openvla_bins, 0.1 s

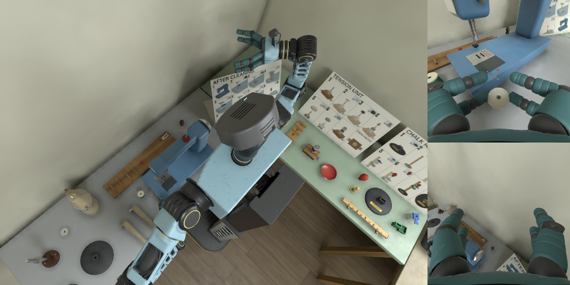R 88 -317 873, -98 -4 20, 11 -95 30, 112, tips 19 -66 131, 19 66 131, -19 66 131, -19 -66 131. L -189 259 1195, -12 -73 67, 99 -4 14, 29, tips 19 23 109, 19 -23 109, -19 -23 109, -19 23 109. Base. Camera 1290, 12 -38 -92

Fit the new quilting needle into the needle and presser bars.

128 128 128 128 128 128 255 128 128 128 128 128 128 128 128 128 128 128 128 122 118 128 129 125 121 67 128 128 128 128 128 128 128 128 128 128 128 128 128 128 128
